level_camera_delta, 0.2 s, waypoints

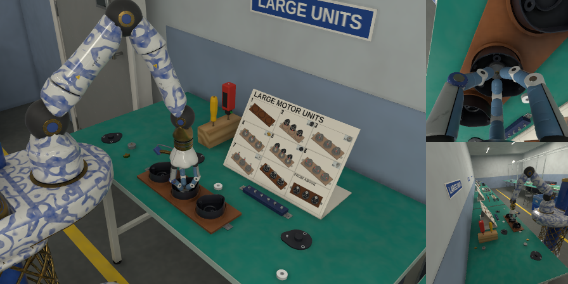R -88 825 1103, -1 100 0, 74 1 68, 12, tips 0 -14 147, 12 7 147, -12 7 146. Base. Camera 871, 0 51 86, 100 -1 0

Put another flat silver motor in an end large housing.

R497473505500500500507t500495500i505503500m495503500 B500500500
